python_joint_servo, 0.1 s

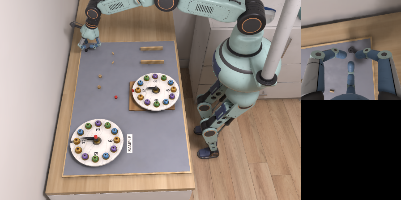R joints 10 68 40 2 49 118, 755 -131 45, 30 -5 -95, -60 -78 -15, 24, tips 0 -20 133, 17 10 132, -17 10 133. Torso joints 309. Base. Camera 469 1031 1126, -3 -59 -81, -100 4 0
arm.servo_j([0.171, 1.191, 0.700, 0.028, 0.848, 2.068])
arm.gripper.move(0.024)
arm.move_thumb(0.000, -0.020, 0.133)
arm.move_index(0.017, 0.010, 0.132)
arm.move_middle(-0.017, 0.010, 0.133)
torso.move(0.309)
base.move(0.000, 0.000, 0.000)

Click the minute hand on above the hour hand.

arm.servo_j([0.168, 1.258, 0.620, 0.018, 0.858, 2.066])
arm.move_thumb(0.000, -0.020, 0.132)
arm.move_index(0.017, 0.011, 0.133)
arm.move_middle(-0.017, 0.011, 0.132)
